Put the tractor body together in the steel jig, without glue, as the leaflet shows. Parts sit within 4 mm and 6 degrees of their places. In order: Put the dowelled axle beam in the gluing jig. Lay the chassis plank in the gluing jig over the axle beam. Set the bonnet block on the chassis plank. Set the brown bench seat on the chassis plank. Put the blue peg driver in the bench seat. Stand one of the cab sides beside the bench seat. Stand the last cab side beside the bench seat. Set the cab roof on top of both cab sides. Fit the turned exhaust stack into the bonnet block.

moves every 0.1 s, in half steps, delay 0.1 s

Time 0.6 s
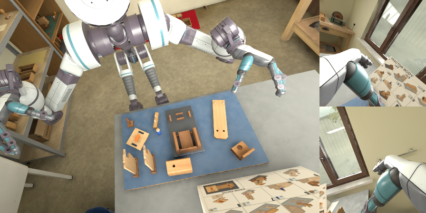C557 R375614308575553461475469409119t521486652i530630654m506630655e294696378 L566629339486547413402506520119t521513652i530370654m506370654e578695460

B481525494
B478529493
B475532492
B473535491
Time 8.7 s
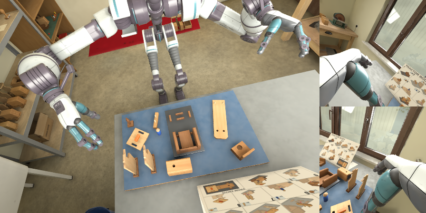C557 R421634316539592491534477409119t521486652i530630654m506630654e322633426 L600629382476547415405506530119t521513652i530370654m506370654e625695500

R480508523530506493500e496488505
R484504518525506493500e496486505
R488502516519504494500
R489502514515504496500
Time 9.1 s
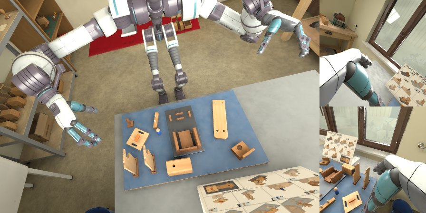C557 R417635321544590507529493404119t521486652i530630654m506630654e321630427 L600629382477547415405506530119t521513652i530370654m506370654e625695500

R493500510511502498500
R495500506507502500500
R498500503503500500500
hold
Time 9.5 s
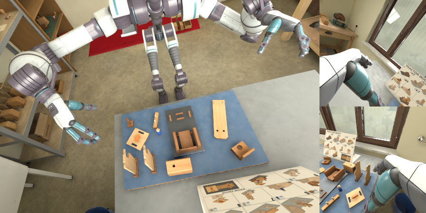C557 R416635323545588513527500404119t521486652i530630654m506630654e320629428 L600629382477547415405506530119t521513652i530370654m506370654e625695500

hold
Rt500502501i500498501m500497500 L495502486507514498500t500498501i500502501m500503500
Rt500506501i500494501m500494500 L489504472512528497500t500494501i500506501m500506500
Rt500509501i500491501m500491500 L487502463516534495500t500491501i500509501m500509500
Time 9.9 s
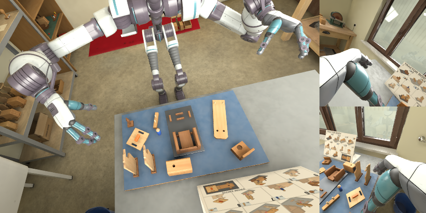C557 R415635323545588513528500404119t522488652i530628654m506629654e320630428 L600629381472550418407506535119t521512652i530372654m506371654e626694500

Rt500510501i500490500m500489500 L487504463516534495500t500490501i500510500m500511500
Rt500510500i500490500m500489500 L485502464515536494500t500490500i500510500m500511500
Rt500511500i500490500m500489500 L485504464515536494500t500489500i500510500m500511500
Rt500511500i500490500m500489500 L485502464513536492500t500489500i500510500m500511500
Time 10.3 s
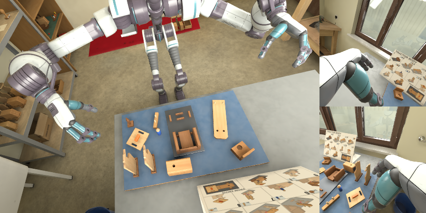C557 R415635323545588513528500404098t522498653i530617655m506617654e320630428 L596630375458559431416505554098t522501653i530383655m506383654e630686498

Rt500504500i500497500m500498500 L485502464512536491500t500496500i500503500m500502500
Rt500513500i500491500m500495500 L485504464512536491500t500487500i500509500m500505500
Rt500501500i500499500m500498500 L485504464513534490500t500499500i500501500m500502500
Rt500504500i500497500 L483504462511534488500t500496500i500503500
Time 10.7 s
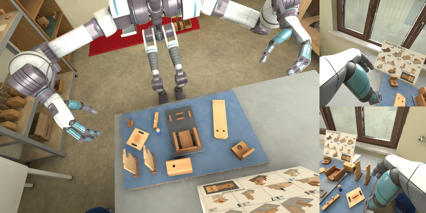C557 R415635323545588513528500404080t522508653i530608655m506610654e320630428 L593632368447568449433503574080t522491653i530392655m506391654e635677494

Rt500497500i500501500m500499500 L483502462510534487500t500503500i500498500m500501500
L483504462510536487500
L483506462508536486500
L480506463507534488500
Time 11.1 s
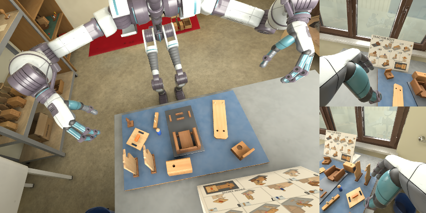C557 R415635323545588513528500404075t522510653i530606655m506607654e320630428 L589633361444577470455502589076t522489653i530394655m506393655e636669484

L480506463505534486500
L480504463506534485500
L480504463505534484500
L479504464504534485500
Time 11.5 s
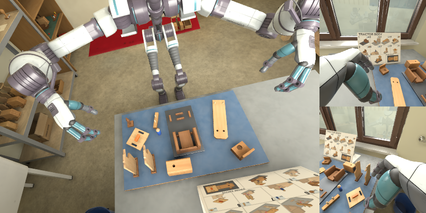C557 R416635323545588513528500404076t522510653i530606655m506607654e320630428 L585634355446583486475501597076t522490653i530394655m506394655e633667471

L481504466504532485500
L487502478502522491500
hold
L500500503498500499500
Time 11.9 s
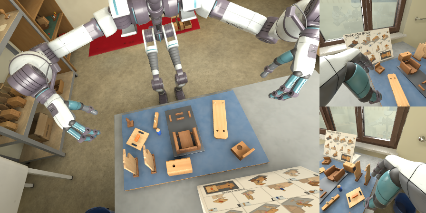C557 R415635323545588513528500404076t522510653i530606655m506607654e320629428 L582635348453588499497499600076t522490653i530394655m506394655e629664458

hold
L500500500
Rt500499500i500502500m500498500
Rt500494501i498508501m500484495
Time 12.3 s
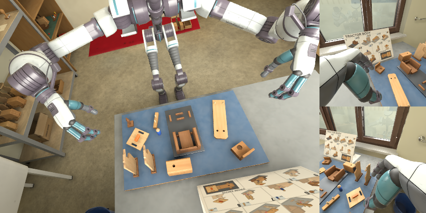C557 R415635323545588513528500404076t522510653i530606655m506607654e320630428 L582635349453588498497500600076t522490653i530394655m506394655e629664459

Rt499486501i495513501m501459475
Rt500482499i493518498m502453453
Rt500482497i494515497m502467448
Rm502487464
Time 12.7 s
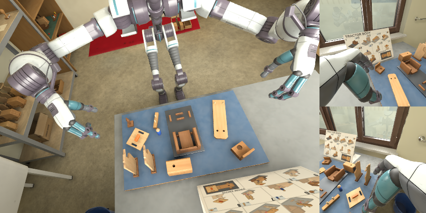C557 R415635323545588513528500404076t521495654i524622655m507561619e320630428 L582635349453588498497500600076t522490653i530394655m506394655e629664459

hold
Rm500499494
hold
Rm500500499
hold
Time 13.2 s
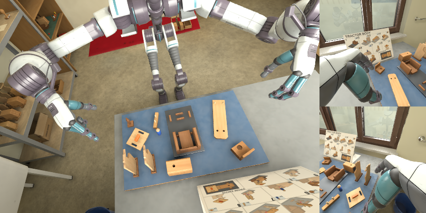C557 R415635323545588513528500404085t521486652i522629653m508554593e320630428 L582635349453588498497500600076t522490653i530394655m506394655e629664459

R506504502500492503500t500509502i500490502 L494504498500492500500t500504500i500496500m500496500
R516508505497480508500t500513502i500487502 L484512491501480498500t500508500i500493500m500493500
R524514508493468512500t500515501i500485501 L475518487501470496500t500508500i500493500m500493500
R527516510494464515500t500513500i500488500 L472520484501466496500
